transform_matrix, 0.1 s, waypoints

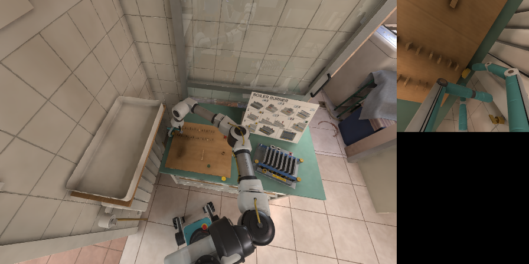R 742 -66 26, 13 22 -97, 50 83 26, 61, tips 0 53 154, 25 14 200, -25 15 200. Base. Camera 161 -31 991, 47 -18 -87, -36 -93 0
matrix: -0.856 0.499 0.131 0.742 0.516 0.827 0.222 -0.066 0.002 0.258 -0.966 0.026; gripper: 0.061; thumb: 0.000 0.053 0.154; index: 0.025 0.014 0.200; middle: -0.025 0.015 0.200
base: 0.000 0.000 0.000

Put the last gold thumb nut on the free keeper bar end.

matrix: -0.856 0.499 0.133 0.744 0.517 0.827 0.221 -0.063 0.000 0.258 -0.966 0.015; index: 0.025 0.015 0.200
base: 0.000 0.000 0.001
